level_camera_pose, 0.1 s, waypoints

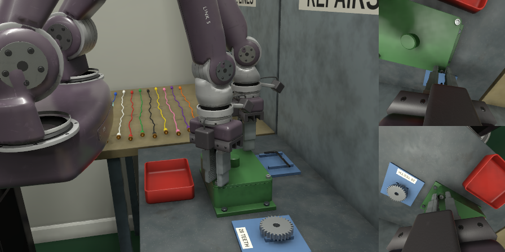R 36 350 649, -1 100 -1, -77 0 64, 20. L 121 350 814, 0 100 -1, -22 1 97, 20. Base. Camera 428, -2 34 94, 100 6 0
R509587412499600499423500564020 L530588453500600499478501597020 B500500500

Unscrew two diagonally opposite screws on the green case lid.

R509588412499600499422500563020 L530588453501600500477500597020
